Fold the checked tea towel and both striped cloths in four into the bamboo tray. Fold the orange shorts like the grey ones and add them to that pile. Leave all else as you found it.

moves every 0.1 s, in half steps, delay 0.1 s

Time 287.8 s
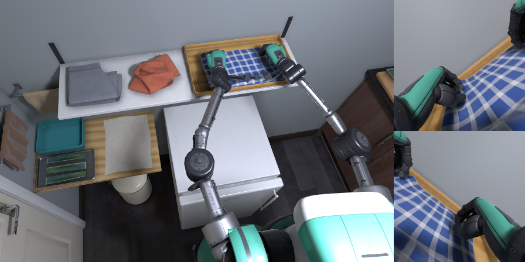C562 R582726466481583553473444578011t515534624i521559626m504560625r487560622l473562610e646715354 L531726456497583556505556417010t515466625i521441626m504441625r487440622l472438609e510705328

R498502519 L495504518t501504500
R495502518 L495504518t500503500
R497500517t500499501 L495502518t500502500
R497500517 L496502515t500501500
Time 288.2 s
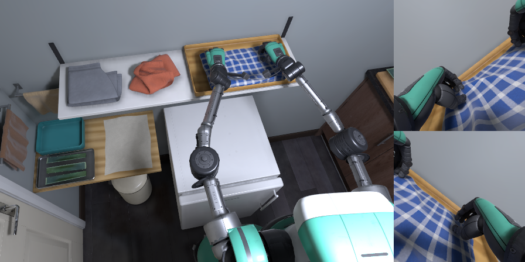C562 R581726469481583553473444578013t516532625i521559626m504560625r487560622l473562610e642713354 L530725459497583556505556417013t516469625i521441626m504441625r487440622l472438609e514704330

R499500516 L496500515t499500500
R498500514t500501500 L496500515t500499500
R498498514t499501500 L496498515t499498500
R498498514 L498498514
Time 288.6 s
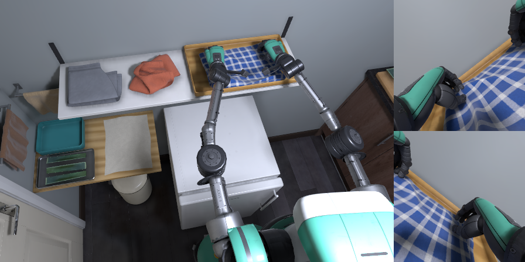C562 R581726472481583553473444578012t516532625i521559626m504560625r487560622l473562610e638711354 L529725462497583556505556417012t515468625i521441626m504441625r487440622l472438609e520704331

R496498511t499501499 L498498510t500498500
R497498504
Rt500501499
hold
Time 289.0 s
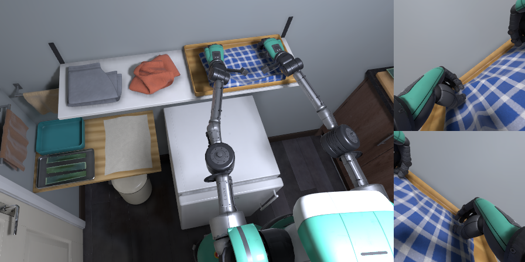C562 R581726474481583553473444578011t515534624i521559626m504560625r487560622l473562610e633708353 L529725464497583556505556417010t515466625i521441626m504441625r487440622l472438609e527704332

hold
R502490499t500495500i500506500m500505500r500506500l500506500 L500490500t500505500i500494500m500495500r500495500l500495500
R502480499t500489500i500511500m500511500r500510500l500511500 L499480498t500510500i500489500m500489500r500490500l500490500
R504468494498498501500t500486500i500514500m500514500r500513500l500511500 L499470494t500514500i500486500m500486500r500490500l500488501
R505462491497498499500r500510500l500510499 L497462488498500501500r500489500l500490500
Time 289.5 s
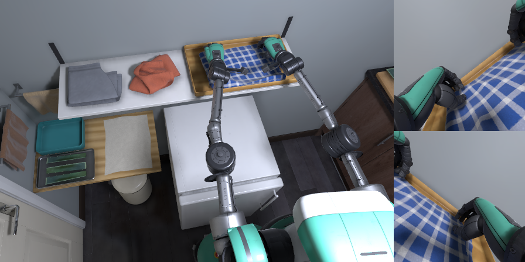C562 R581723473481583553473444578025t515527624i521567626m504567625r487567622l472569610e634707353 L529722464497583556505556417024t515473625i521433626m504433625r487434622l472431609e525702332

R507454488496500497500 L494456483496500500500
R509450482496498497500 L494450478495502498500
R516452477492496497500l500501500 L493452472493504499500
R517456472489494496500 L493456468489508501500
